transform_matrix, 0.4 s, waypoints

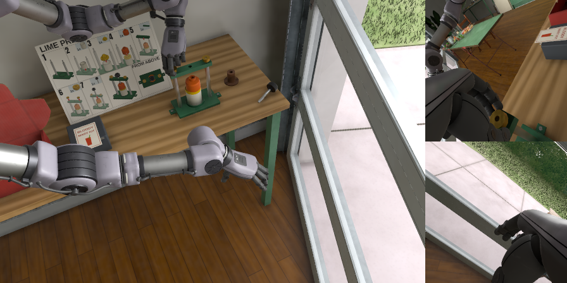R 622 23 64, 0 0 -100, 100 0 0, 96, tips 15 -12 123, 26 105 124, 5 106 125, -16 106 122, -40 102 103. L 417 402 198, 0 0 -100, 19 98 0, 27, tips 16 -26 124, 22 -69 125, 5 -68 125, -12 -43 56, -28 -40 51. Base. Camera 566 -571 961, -3 64 -77, 100 -4 -7
right matrix: 0.000 1.000 0.000 0.622 1.000 0.000 0.000 0.023 0.000 0.000 -1.000 0.064; gripper: 0.096; thumb: 0.015 -0.012 0.123; index: 0.026 0.105 0.124; middle: 0.005 0.106 0.125; ring: -0.016 0.106 0.122; little: -0.040 0.102 0.103
left matrix: -0.981 0.192 0.002 0.417 0.192 0.981 -0.002 0.402 -0.002 -0.001 -1.000 0.198; gripper: 0.027; thumb: 0.016 -0.026 0.124; index: 0.022 -0.069 0.125; middle: 0.005 -0.068 0.125; ring: -0.012 -0.043 0.056; little: -0.028 -0.040 0.051
base: 0.000 0.000 0.000

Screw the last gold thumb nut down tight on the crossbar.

right matrix: 0.000 1.000 0.000 0.622 1.000 0.000 0.000 0.023 0.000 0.000 -1.000 0.063
left matrix: -1.000 -0.025 0.002 0.416 -0.025 1.000 -0.001 0.402 -0.002 -0.001 -1.000 0.198; gripper: 0.032; thumb: 0.015 -0.023 0.124; index: 0.022 -0.071 0.125; middle: 0.005 -0.070 0.125; ring: -0.012 -0.041 0.062; little: -0.028 -0.039 0.056
base: 0.001 0.000 0.000
